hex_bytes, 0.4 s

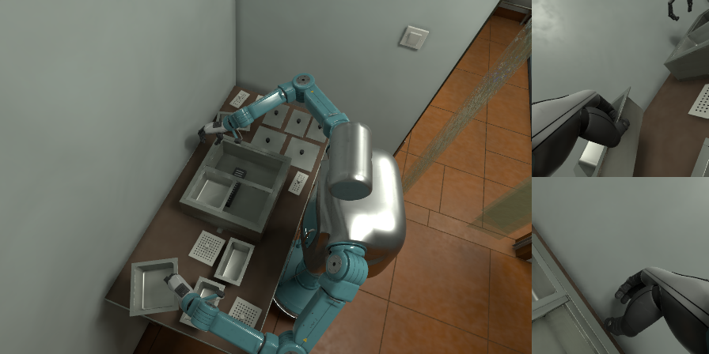R -158 1220 904, -20 98 2, -97 -21 9, 39, tips 15 20 124, 21 74 126, 4 74 125. L -228 1238 288, -33 92 22, 67 39 -63, 0, tips 26 -54 115, 17 -60 123, 4 -48 116. Base. Camera 1426, 6 86 51, 100 -7 0

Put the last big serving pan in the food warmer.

800800800800800800987800800800800800800800800800800800800800800800FFF8008008008008008008008008005084D091F
